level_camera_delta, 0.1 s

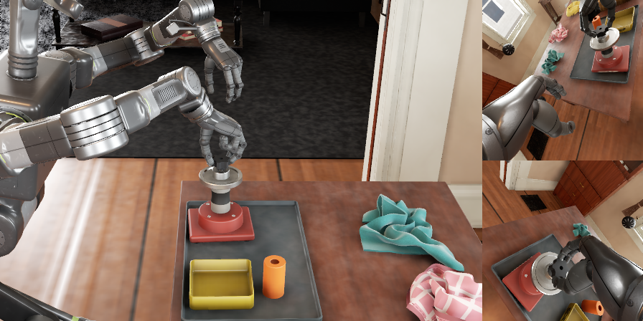R -30 752 1463, -1 100 -1, 90 1 44, 34, tips 16 23 124, 24 72 125, 7 72 125, -10 41 57, -21 40 52. L -37 705 1743, 0 100 0, -74 0 68, 56, tips 15 -11 124, 24 -82 126, 7 -82 125, -10 -40 66, -21 -39 59. Base. Camera 945, 1 46 89, 100 -2 0

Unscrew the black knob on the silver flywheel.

R502499499501459500485t500505499i500498499m500498499r500500501l500500500 L500500500500500500501t500500500i500500500m500500500r500500500l500500500 B500500500
